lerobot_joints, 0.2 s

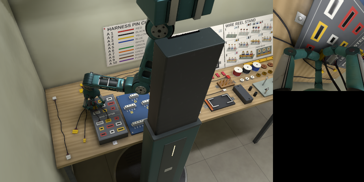R joints -59 4 88 -25 -79 -117, 267 274 823, -20 0 -98, -98 3 20, 16, tips 0 -6 127, 19 11 136, -18 10 136. Torso joints 794. Base. Camera -611 385 1924, 61 -26 -75, -37 -93 2
{"j1.pos": -59.2, "j2.pos": 4.0, "j3.pos": 87.8, "j4.pos": -25.4, "j5.pos": -78.6, "j6.pos": -116.8, "grip.pos": 11, "thumb_x.pos": 0.0, "thumb_y.pos": -6.4, "thumb_z.pos": 127.3, "index_x.pos": 18.5, "index_y.pos": 10.7, "index_z.pos": 135.9, "middle_x.pos": -17.7, "middle_y.pos": 10.2, "middle_z.pos": 135.6, "t1.pos": 794.4, "forward.pos": 0.0, "left.pos": 0.0, "turn_left.pos": 0.0}

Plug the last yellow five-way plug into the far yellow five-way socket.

{"j1.pos": -60.7, "j2.pos": 3.6, "j3.pos": 86.7, "j4.pos": -27.7, "j5.pos": -77.5, "j6.pos": -114.7, "grip.pos": 5, "thumb_x.pos": 0.0, "thumb_y.pos": -19.4, "thumb_z.pos": 133.3, "index_x.pos": 11.5, "index_y.pos": 6.7, "index_z.pos": 130.9, "middle_x.pos": -11.7, "middle_y.pos": 7.2, "middle_z.pos": 130.6, "t1.pos": 794.3, "forward.pos": -0.1, "left.pos": 0.0, "turn_left.pos": 0.0}
